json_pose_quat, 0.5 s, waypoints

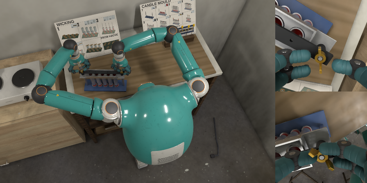R 341 111 1047, 0 0 -100, -52 -85 0, 11, tips 0 -14 130, 12 6 129, -12 23 133. L 414 351 1062, 1 0 -100, -18 98 0, 26, tips 0 22 129, 12 -21 131, -12 -21 131. Base. Camera -417 200 2193, 46 -11 -88, -27 -96 -2
{"right": {"position": [0.341, 0.111, 1.047], "rotation": [0.002, -0.963, 0.271, 0.000], "gripper": 0.011, "thumb": [0.000, -0.014, 0.130], "index": [0.012, 0.006, 0.129], "middle": [-0.012, 0.023, 0.133]}, "left": {"position": [0.414, 0.351, 1.062], "rotation": [0.004, -0.092, 0.996, 0.000], "gripper": 0.026, "thumb": [0.000, 0.022, 0.129], "index": [0.012, -0.021, 0.131], "middle": [-0.012, -0.021, 0.131]}, "base": [0.000, 0.000, 0.000]}

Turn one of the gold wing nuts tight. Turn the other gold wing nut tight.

{"right": {"position": [0.341, 0.113, 1.046], "rotation": [0.006, -0.963, 0.270, -0.001], "gripper": 0.000, "thumb": [0.000, -0.006, 0.125], "middle": [-0.012, 0.004, 0.123]}, "left": {"position": [0.414, 0.351, 1.057], "rotation": [0.003, -0.147, 0.989, -0.003], "index": [0.012, -0.021, 0.130], "middle": [-0.012, -0.022, 0.131]}}
